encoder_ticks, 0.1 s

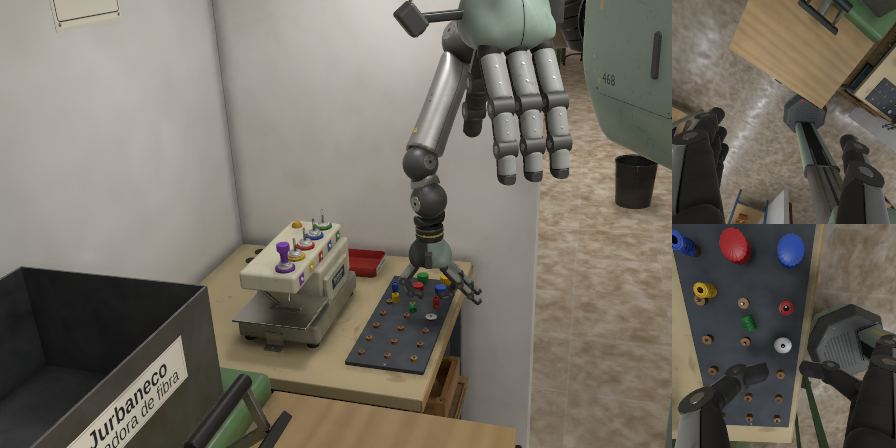R joints 62 72 -120 102 -35 -18 -48, 303 -435 57, -1 0 -100, -94 33 1, 31, tips 0 -25 129, 23 101 131, 0 23 131, -23 101 131. L joints -17 140 38 112 -78 47 -128, 442 300 624, 0 0 -100, 0 -100 0, 126, tips 0 76 145, 23 -74 147, 0 -74 147, -23 -74 147. Torso joints 923. Base. Camera 678 895 803, -12 -92 -37, -99 16 -7
2754,2870,687,3210,1646,1841,1506,31,0,-25,129,23,101,131,0,23,131,-23,101,131,1852,3639,2484,3326,1157,2584,595,126,0,76,145,23,-74,147,0,-74,147,-23,-74,147,923,0,0,2048

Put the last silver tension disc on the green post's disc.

2743,2860,685,3195,1660,1846,1497,31,0,-25,129,23,103,129,0,23,131,-23,103,129,1853,3638,2485,3326,1157,2584,595,126,0,76,145,23,-74,147,0,-74,147,-23,-74,147,923,0,0,2048
